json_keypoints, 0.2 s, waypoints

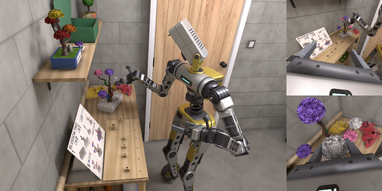R 366 -523 266, 42 -75 -51, -88 -47 -3, 70. L 327 274 384, 35 -92 -19, -91 -28 -31, 110. Base. Camera 861 902 1034, -39 -77 -51, -90 43 3
{"right": {"points": [316.1, -432.9, 327.5, 406.3, -501.5, 267.6, 326.6, -544.2, 264.8]}, "left": {"points": [284.4, 384.4, 407.3, 267.6, 256.0, 364.3, 385.5, 292.8, 404.7]}, "base": [0.0, 0.0, 0.000]}

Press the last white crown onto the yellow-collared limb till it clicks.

{"right": {"points": [324.0, -438.7, 336.3, 407.4, -508.0, 271.1, 336.5, -546.0, 270.3]}, "left": {"points": [284.8, 384.1, 407.3, 268.0, 255.7, 364.2, 385.9, 292.5, 404.6]}}
